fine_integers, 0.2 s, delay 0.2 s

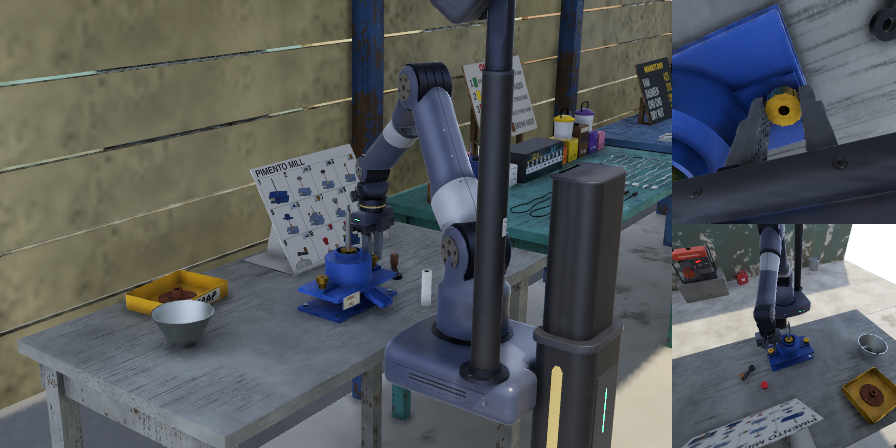R 478 -211 93, -1 0 -100, -7 -100 0, 27. Base. Camera -798 1441 817, 62 -73 -29, -77 -64 -1
47809,-21103,9263,-31367,1072,92,2665,0,0,0

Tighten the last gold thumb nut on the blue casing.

47847,-21127,9239,-31172,4008,113,0,3,-9,-4
